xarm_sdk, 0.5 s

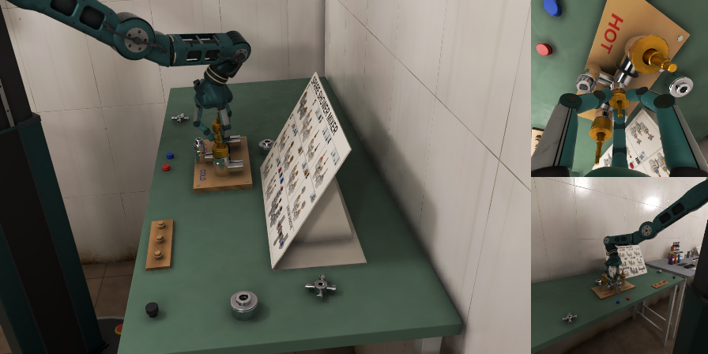R 208 454 940, 4 3 -100, 74 67 5, 24, tips 0 -21 152, 17 10 152, -19 11 152. Base. Camera 1145 -423 1544, -57 65 -50, 76 64 -5
arm.set_servo_cartesian([208.0, 454.1, 940.1, 177.1, 0.5, 131.8])
arm.set_gripper_position(141)
arm.move_thumb(0.0, -20.9, 151.8)
arm.move_index(16.7, 9.6, 151.8)
arm.move_middle(-18.6, 10.7, 151.8)
base.move(0.0, 0.0, 0.0)

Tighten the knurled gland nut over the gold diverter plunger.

arm.set_servo_cartesian([209.4, 453.2, 941.0, 177.3, -0.1, 64.8])
arm.set_gripper_position(55)
arm.move_thumb(0.0, -2.4, 143.1)
arm.move_index(-5.1, -4.3, 137.8)
arm.move_middle(3.6, -3.4, 138.7)
base.move(-0.2, 0.0, 0.0)
